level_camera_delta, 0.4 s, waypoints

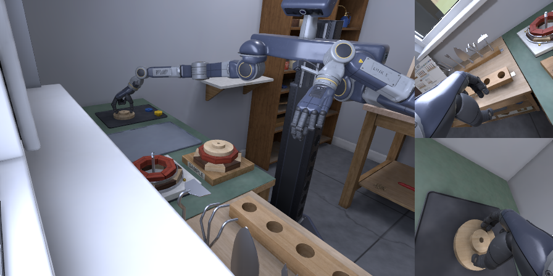R -436 497 1388, 0 100 0, -99 0 -11, 60, tips 15 9 124, 23 84 125, 7 84 125, -10 40 66, -21 39 60. L 284 298 700, 0 100 0, 67 0 75, 30, tips 15 -24 124, 24 -69 125, 7 -70 125, -10 -40 66, -22 -39 59. Base. Camera 533, 2 42 91, 100 -4 0

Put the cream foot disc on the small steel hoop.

R500501500500500500470t500513500i500488500m500488500r500500500l500500500 L500500500500500500501t500500500i500500500r500500500l501500500 B500500500
